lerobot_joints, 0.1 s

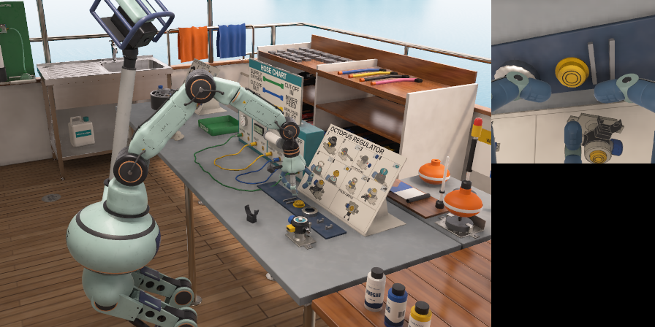R joints 4 25 88 1 46 -71, 563 -42 71, 17 -1 -98, 39 92 6, 44, tips 0 -31 133, 26 15 133, -26 15 133. Torso joints 154. Base. Camera 50 -1683 883, 17 91 -38, 98 -19 0
{"j1.pos": 4.2, "j2.pos": 24.8, "j3.pos": 87.9, "j4.pos": 1.1, "j5.pos": 46.1, "j6.pos": -71.3, "grip.pos": 31, "thumb_x.pos": 0.0, "thumb_y.pos": -30.6, "thumb_z.pos": 132.8, "index_x.pos": 25.7, "index_y.pos": 15.0, "index_z.pos": 132.7, "middle_x.pos": -26.2, "middle_y.pos": 15.0, "middle_z.pos": 132.8, "t1.pos": 154.0, "forward.pos": 0.0, "left.pos": 0.0, "turn_left.pos": 0.0}

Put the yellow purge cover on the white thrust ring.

{"j1.pos": 4.3, "j2.pos": 28.4, "j3.pos": 83.3, "j4.pos": 1.2, "j5.pos": 50.7, "j6.pos": -71.4, "grip.pos": 31, "thumb_x.pos": 0.0, "thumb_y.pos": -31.0, "thumb_z.pos": 133.0, "index_x.pos": 25.8, "index_y.pos": 15.2, "index_z.pos": 132.8, "middle_x.pos": -25.8, "middle_y.pos": 15.3, "middle_z.pos": 132.9, "t1.pos": 153.9, "forward.pos": 0.0, "left.pos": 0.0, "turn_left.pos": 0.0}
